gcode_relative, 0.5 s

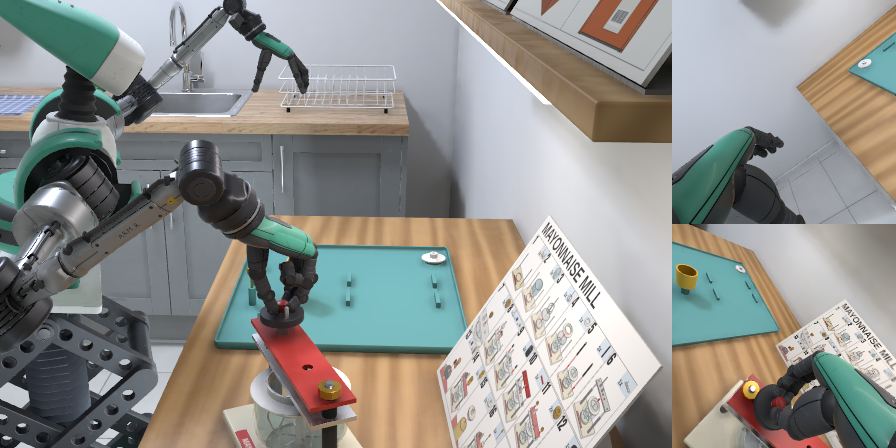R 306 -568 197, 1 0 -100, 97 26 1, 9, tips 15 34 125, 24 58 125, 6 57 126, -10 41 61, -21 40 55. L 529 395 293, 0 1 -100, -94 34 1, 96, tips 15 12 123, 21 -106 124, 4 -106 125, -13 -107 122, -28 -104 102. Base. Camera 107 -1458 640, 28 90 -35, 96 -29 0

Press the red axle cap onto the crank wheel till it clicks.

T1 G91 G1 X0.5 Y-0.8 Z0.5 A0.0 B0.0 C0.0 S0.0
T1 M100 (thumb) -0.6 -1.6 -0.1
